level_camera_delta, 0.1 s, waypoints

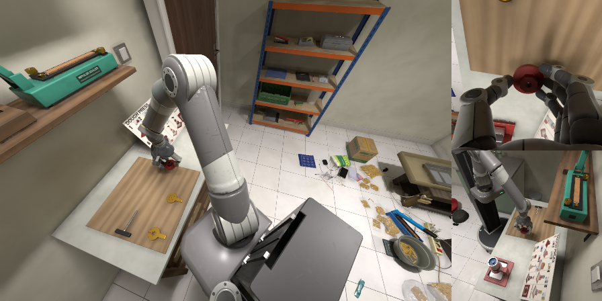R -325 735 480, 0 100 0, -99 0 13, 59, tips 0 -39 175, 30 32 177, 0 44 179, -30 31 177. Base. Camera 1627, 0 79 61, 100 0 0

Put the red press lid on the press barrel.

R553438589500451500486t500514497i500498499m500482497r500498500 B501500500
